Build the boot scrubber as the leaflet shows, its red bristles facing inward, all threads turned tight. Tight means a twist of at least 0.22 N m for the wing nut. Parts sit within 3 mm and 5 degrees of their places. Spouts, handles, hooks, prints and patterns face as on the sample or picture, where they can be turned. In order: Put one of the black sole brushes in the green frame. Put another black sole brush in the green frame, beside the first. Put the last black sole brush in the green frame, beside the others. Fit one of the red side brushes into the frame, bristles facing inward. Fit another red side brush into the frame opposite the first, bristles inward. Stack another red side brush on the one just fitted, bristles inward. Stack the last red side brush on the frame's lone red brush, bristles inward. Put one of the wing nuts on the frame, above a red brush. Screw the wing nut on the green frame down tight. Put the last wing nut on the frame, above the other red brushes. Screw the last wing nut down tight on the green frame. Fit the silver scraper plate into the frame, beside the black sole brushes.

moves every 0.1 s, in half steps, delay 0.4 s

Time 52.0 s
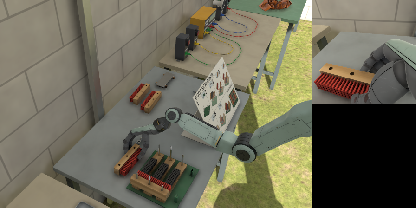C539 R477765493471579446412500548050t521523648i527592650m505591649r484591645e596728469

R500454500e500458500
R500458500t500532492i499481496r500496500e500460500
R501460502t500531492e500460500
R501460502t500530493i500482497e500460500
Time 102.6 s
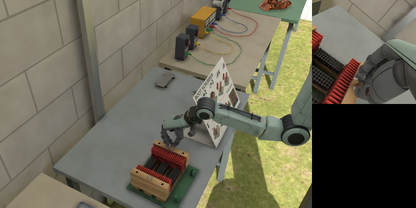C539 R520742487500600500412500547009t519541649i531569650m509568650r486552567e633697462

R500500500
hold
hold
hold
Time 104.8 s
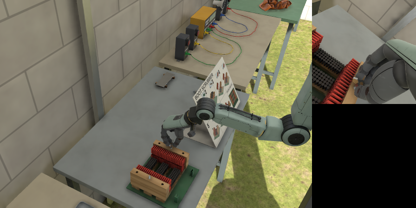C539 R520742487500600500412500548009t520541649i531570650m509568650r486552567e633697462

R500500500
hold
R500500500
hold
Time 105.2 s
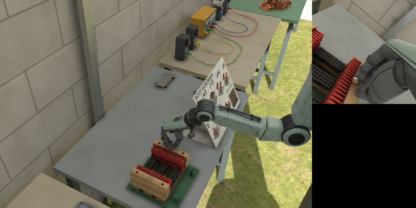C539 R520744487500600500412500548009t520541649i531569650m509568649r486552567e633697462

hold
hold
R501496502
R501490502
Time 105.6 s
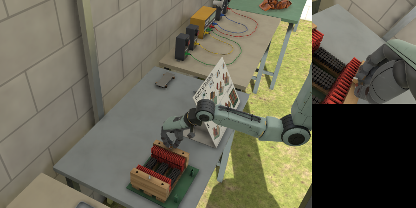C539 R520743487500600500412500548009t520541649i531570650m509568650r486552567e633697462

R500488500m499496499
R500488500
hold
hold
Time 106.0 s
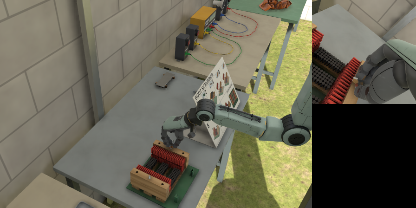C539 R520742487500600500412500548009t520541649i531570650m509568650r486552567e633697462

hold
hold
R499502498
R501504497
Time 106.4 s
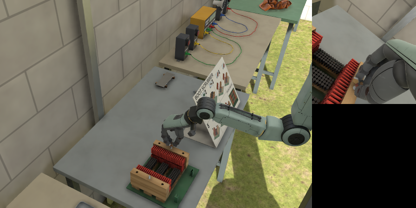C539 R520741487500600500412500548009t520541649i531570650m508568650r486552567e633697462

R501508497
R500510500
R500510500
R500510500
R500510500
R500500500
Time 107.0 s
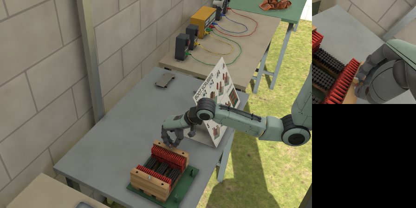C539 R520742486500600500412500548009t520541649i531570650m508568650r486552567e633697462

hold
hold
hold
hold
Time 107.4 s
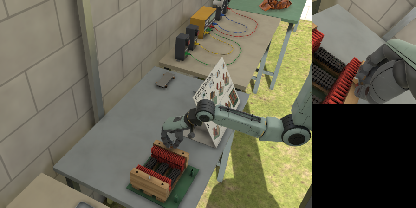C539 R520743486500600500412500548009t520541649i531570650m508568650r486552567e633697462

hold
R501494502
R501490502
R503488501
